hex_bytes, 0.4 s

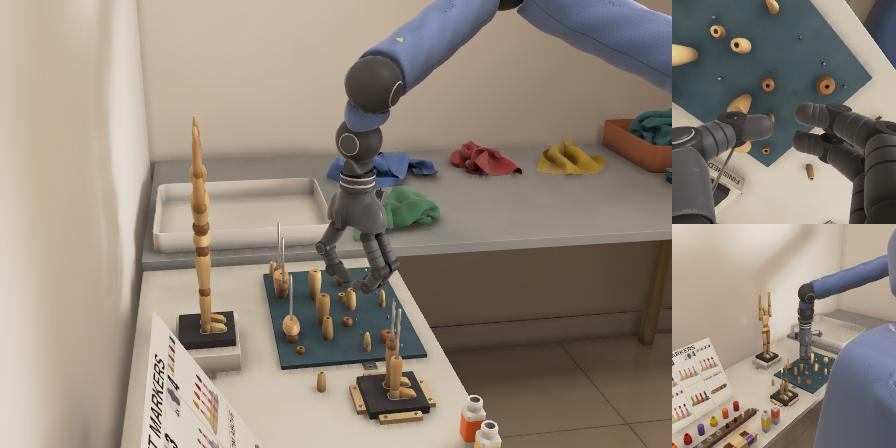R 42 608 1176, -1 100 -1, 76 0 -64, 18, tips 0 -21 159, 15 19 160, -15 19 160. Camera 709, 1 39 92, 100 -2 0

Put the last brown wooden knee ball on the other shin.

8B86C1AB1803801AC2E26800800800800800800800800800
